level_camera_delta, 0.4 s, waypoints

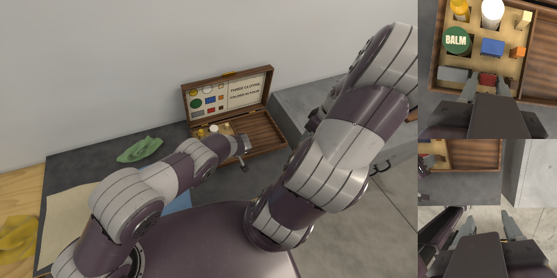R 350 578 370, 1 100 0, 87 -1 49, 61. L 81 787 431, -11 93 36, 95 -1 31, 42. Base. Head -14 57. Camera 836, 0 84 54, 100 0 0

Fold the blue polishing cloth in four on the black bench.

R500500500 L501496500500500500501 B500500500
